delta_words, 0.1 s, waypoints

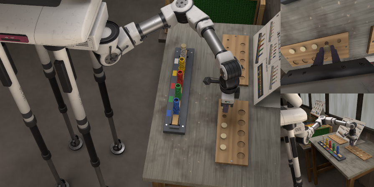R 249 1398 1025, 0 100 0, 15 0 99, 23. Base. Camera 2352, -6 78 62, 100 7 0

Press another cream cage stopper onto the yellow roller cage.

R left 11 up 47 away 16 tipaway 0 close 10 B500500500
